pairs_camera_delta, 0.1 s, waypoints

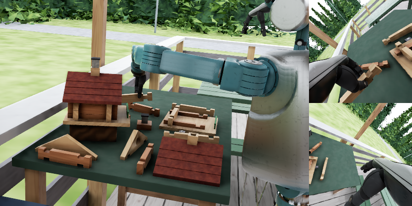R 456 -323 1629, -8 96 26, -57 -26 78, 96, tips 15 -12 123, 21 106 124, 4 106 125. L -68 -39 1577, -8 96 27, 10 28 -95, 13, tips 15 -33 124, 21 -61 125, 4 -62 125. Base. Camera 497, 8 -96 -27

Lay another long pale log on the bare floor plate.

R: position x=+0 y=-1 z=-1 rotation rx=+0.0 ry=+0.0 rz=-0.2 | L: position x=+21 y=-47 z=-12 rotation rx=+0.2 ry=-4.1 rz=-1.2 grip=-13 thumb thumb_x=+1 thumb_y=-11 thumb_z=-3 index index_x=-1 index_y=+7 index_z=-2 middle middle_x=+0 middle_y=+4 middle_z=-1 | base forward=+0 left=+0 turn_left=+0.0
